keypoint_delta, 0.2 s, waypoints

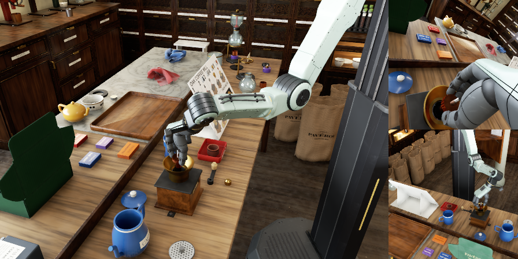R -53 630 873, -1 100 0, -44 0 90, 31, tips 19 29 149, 31 80 150, 8 79 150, -13 52 68. Base. Camera 817, 0 52 86, 100 0 0

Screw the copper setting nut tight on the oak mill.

R499500499487500511518499493t503515497i499491498m500494498r500500500 B500500500
